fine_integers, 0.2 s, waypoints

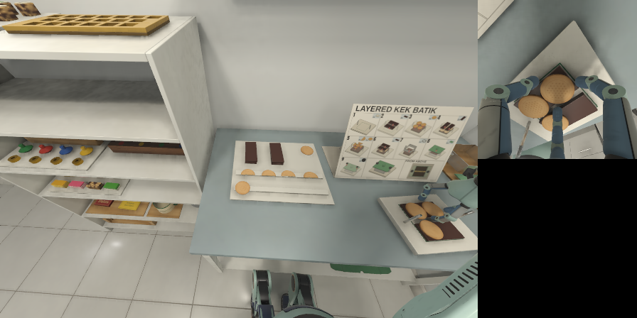R 337 -450 867, 0 0 -100, -89 -46 0, 66, tips 0 -41 147, 35 20 147, -35 21 147. Base. Camera 59 216 1400, 64 5 -76, 8 -100 0
33695,-45031,86658,-26783,16353,14,6600,0,-4145,14680,3511,2035,14676,-3532,2074,14650,0,0,0

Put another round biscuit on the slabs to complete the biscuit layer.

34067,-40524,94269,-27507,14980,8,7041,0,-4337,14680,3801,2131,14676,-3742,2180,14650,16,38,0
